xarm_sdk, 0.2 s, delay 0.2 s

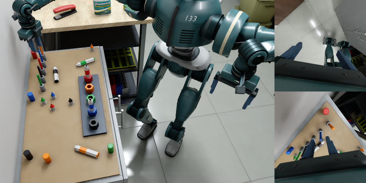R 415 -571 145, 0 0 -100, -97 -23 0, 35. L 298 320 276, 0 0 -100, 0 -100 0, 110. Base. Camera 938 322 939, -55 -33 -77, -55 83 4
right.set_servo_cartesian([414.9, -570.7, 144.6, 179.7, -0.1, -76.7])
right.set_gripper_position(269)
left.set_servo_cartesian([298.1, 319.7, 276.4, 180.0, 0.0, 0.0])
left.set_gripper_position(850)
base.move(0.0, 0.0, 0.0)

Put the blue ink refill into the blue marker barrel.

right.set_servo_cartesian([412.6, -564.4, 124.0, 179.7, -0.1, -76.7])
right.set_gripper_position(205)
left.set_servo_cartesian([298.0, 319.7, 276.5, 180.0, 0.0, 0.0])
